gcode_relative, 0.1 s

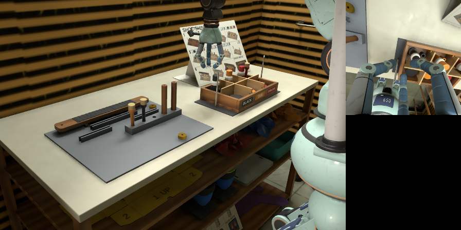R 495 -41 173, 0 -1 -100, -28 -96 1, 35, tips 0 -26 146, 22 13 146, -22 13 146. Base. Camera -284 945 527, 64 -64 -43, -70 -71 2

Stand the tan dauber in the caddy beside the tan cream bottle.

G91 G1 X-0.2 Y22.9 Z1.3 A-0.1 B0.3 C2.0 S34.4
